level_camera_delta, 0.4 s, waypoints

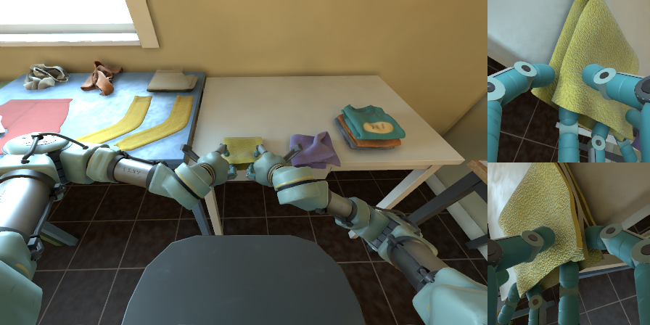R 46 465 409, -25 57 78, 17 82 -55, 28, tips 0 -22 147, 19 11 147, -19 11 147. L -58 464 410, 24 57 79, 16 -82 55, 27, tips 0 21 146, 19 -11 146, -19 -11 147. Base. Head 0 49. Camera 1294, 0 75 66, 100 0 0

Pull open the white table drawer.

R509496459500500500501t500500500i500500500m500500500 L492497459500500500499i500500500m500500500 B500500500 E500499
